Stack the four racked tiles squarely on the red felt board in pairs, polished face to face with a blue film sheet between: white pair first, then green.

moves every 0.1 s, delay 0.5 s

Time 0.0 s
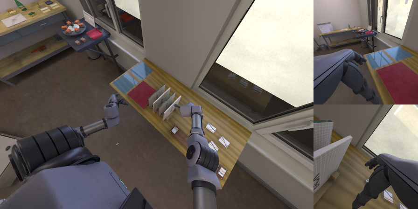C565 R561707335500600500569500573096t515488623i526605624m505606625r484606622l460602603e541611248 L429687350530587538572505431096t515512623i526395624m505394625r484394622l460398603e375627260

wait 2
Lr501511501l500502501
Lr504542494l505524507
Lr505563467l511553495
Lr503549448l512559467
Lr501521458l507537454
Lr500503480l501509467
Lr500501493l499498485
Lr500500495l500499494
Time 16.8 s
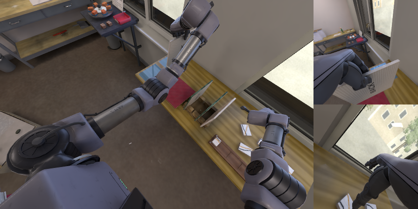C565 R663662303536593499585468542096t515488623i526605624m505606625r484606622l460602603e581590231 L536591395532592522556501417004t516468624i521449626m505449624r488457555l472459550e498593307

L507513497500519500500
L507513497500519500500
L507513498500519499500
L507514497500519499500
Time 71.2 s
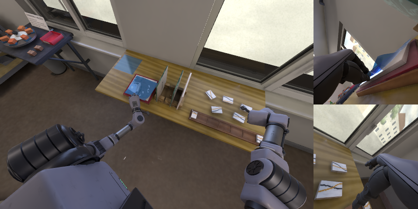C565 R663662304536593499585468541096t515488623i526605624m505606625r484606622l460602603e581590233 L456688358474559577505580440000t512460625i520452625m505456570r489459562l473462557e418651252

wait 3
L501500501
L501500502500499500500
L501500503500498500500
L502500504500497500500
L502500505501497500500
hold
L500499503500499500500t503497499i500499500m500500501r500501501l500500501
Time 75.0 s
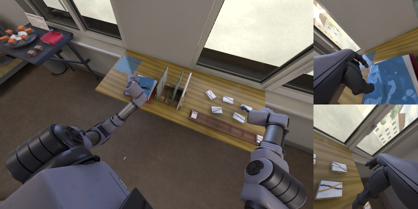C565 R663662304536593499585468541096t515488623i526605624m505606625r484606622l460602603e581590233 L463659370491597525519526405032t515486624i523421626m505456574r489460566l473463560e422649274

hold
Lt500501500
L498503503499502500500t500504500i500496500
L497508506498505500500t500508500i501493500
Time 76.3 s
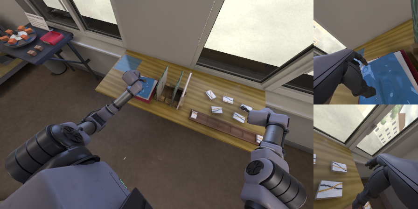C565 R663662304536593499585468541096t515488623i526605624m505606625r484606622l460602603e581590233 L463669380498600507499507400047t515496624i524412626m505456574r489460566l473463560e415642289

L500513501
L501509500500501500500
L502505500501502500500
L504503499500505500500
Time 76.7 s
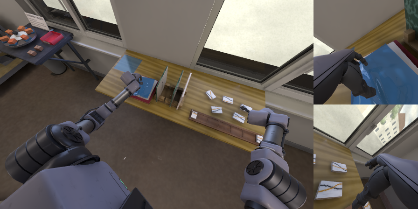C565 R663662304536593499585468541096t515488623i526605624m505606625r484606622l460602603e581590233 L461683385500600500483500401047t515496624i524412626m505456574r489460566l473463560e413640291

L506503498500507500500
L507503497500510500500
L508503496499510500500i500501500
L507502497499508500500t501497500i500503500m500500498r500500499l500500499
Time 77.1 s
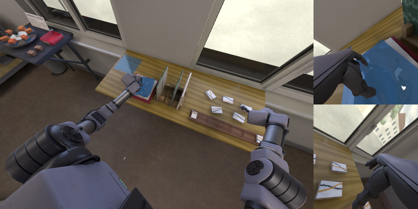C565 R663662304536593499585468541096t515488623i526605624m505606625r484606622l460602603e581590233 L461688385500600500480500402047t515496624i524412626m505456574r489460566l473463560e415641290

L505500497500506500500m500500497r500499498l500500498
L503496497500504500500r500500497
L501491498t501498500i500502500m500500498r500500498l500499498
L500485499t500502500i500498500m500500502r500500502l500500502
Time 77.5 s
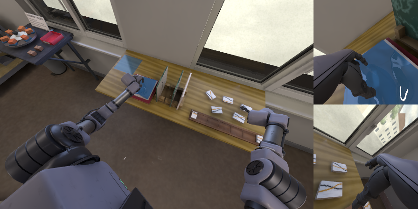C565 R663662304536593499585468541096t515488623i526605624m505606625r484606622l460602603e581590233 L464688385500600501470501405048t514497624i524411626m505456574r489460566l473463560e415641290

L498480497t500502500m500500503l500500502
L496475490
L493471484
L490469479
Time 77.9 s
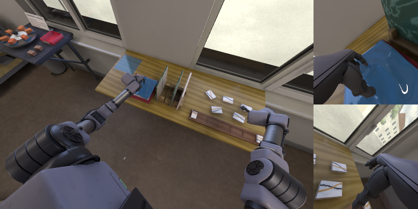C565 R663662304536593499585468541096t515488623i526605624m505606625r484606622l460602603e581590233 L466687384500600500462500407044t515494624i524414626m505456572r489460564l473463558e414640291

L490470479
L493477482499500500500
L496485488
L498493494
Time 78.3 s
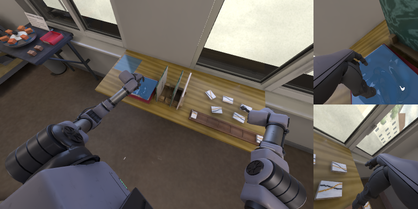C565 R663662304536593499585468541096t515488623i526605624m505606625r484606622l460602603e581590233 L465679381500600501462501407046t515495624i524412626m505456574r489460566l473462559e409638292

hold
hold
hold
Lt500501500i500499500m500500501
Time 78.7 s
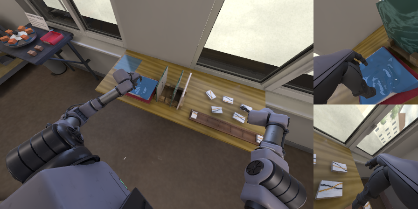C565 R663662304536593499585468541096t515488623i526605624m505606625r484606622l460602603e581590233 L461668373500600500463500407046t515495624i524412626m505456574r489460566l473462559e395630292

L500500500t500504500i501494500m500499509
Lt500508500i501490500m500488532
Lt500512500i501486499m500459547
Lt501511499i501491499m500446538
Lt501506499m500457516
Lt500504499i500498500
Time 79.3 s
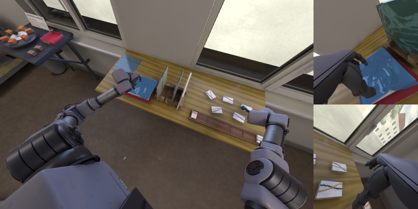C565 R663662304536593499585468541096t515488623i526605624m505606625r484606622l460602603e581590233 L461667372500600500463500407046t515496624i524412626m505456574r489460566l473462559e392627293

Li500497499m500488499
hold
hold
L503494500501502500500t500497501i500502500m500507500
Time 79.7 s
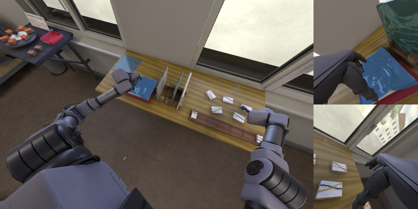C565 R663662304536593499585468541096t515488623i526605624m505606625r484606622l460602603e581590233 L461667372500600500463500407084t515508624i526397625m505420623r489460566l473462559e392627293

L506487499501505501500t500494501i499506500m500511500
L513477499502509501500t500491501i499508500m500512500
L519471499503513501500t500490500i499507499m500511500
L528466498504516501500t500490500i499507499m500511500
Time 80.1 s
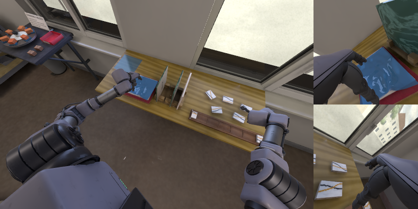C565 R663662304536593499585468541096t515488623i526605624m505606625r484606622l460602603e581590233 L461667372500600500463500407096t515512623i526397625m505395625r489460566l473462559e392627293

L534465497505518502500t500490500i499508499m500511500
L540466497505519502500t500489500i499510500m500511500
L542469497505518502500t500489500i499510500m500510500
L544472497504518501500t500489500i499510500m500511500
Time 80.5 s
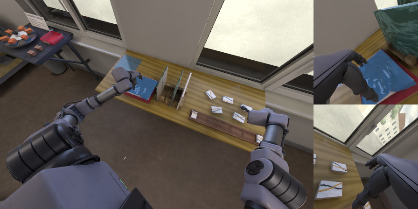C565 R663662304536593499585468541096t515488623i526605624m505606625r484606622l460602603e581590233 L463662372499600502456501410086t515506624i525405626m505405625r489460566l473462559e392626295

L545474496504518501500t500490500i499510500m500505500
L546476497505519502500t500490500i499510500m500505500
L547477497505519502500t500496500i500505500m500504500
L547479497505518502500t500497500i500503500m500503500
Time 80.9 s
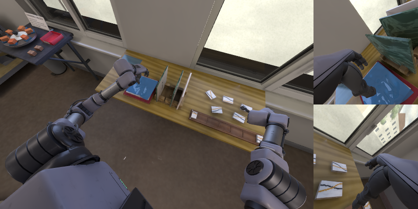C565 R663662304536593499585468541096t515488623i526605624m505606625r484606622l460602603e581590233 L477647371498600509435505424061t515493624i524415625m505419625r489460566l473462559e403630299

L546480496505518502500m500501500
L547481496505518502500t500498500i500502500m500501500r500500499l500500499
L548483497505518502500t500498500i500501500r500501500l500500501
L548485497505518502500t500497500i500502500m500501500r500500499l500500499
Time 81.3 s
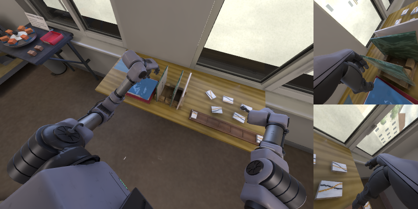C565 R663662304536593499585468541096t515488623i526605624m505606625r484606622l460602603e581590233 L495636370499599516418508444036t515480624i523428625m505428625r489460566l473462559e430637302

L549486496505518501500t500499500i500499500m500499500r500500501l500500501
L549488497505518501500t500499500i500499500m500499500
L550491497505518502500i500499500
L551494497505518502500
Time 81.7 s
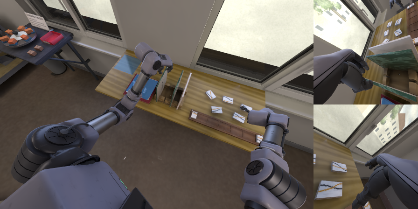C565 R663662304536593499585468541096t515488623i526605624m505606625r484606622l460602603e581590233 L515628369501597522406509468030t515477624i522431625m505432625r489460566l473462559e456635303

L550498496505518501500
L548506497505518501500
L543513497504518501500
L536520497504517501500
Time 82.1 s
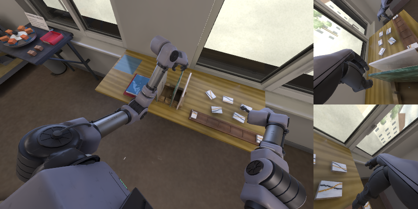C565 R663662304536593499585468541096t515488623i526605624m505606625r484606622l460602603e581590233 L535622368506596528400507494028t515475625i522431625m505432625r489460566l473462560e476626302

L529524498504515501500
L517523499503510500500
L509517500502507500500
L503509501
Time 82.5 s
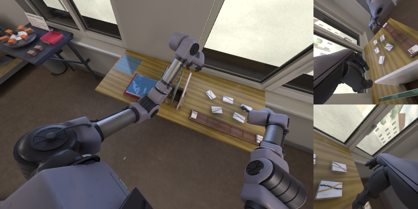C565 R663662304536593499585468541096t515488623i526605624m505606625r484606622l460602603e581590233 L557621367511594533402504521028t515475625i522431625m505431625r489460566l473462560e490615302

L501503501501501500500
hold
hold
B499500500
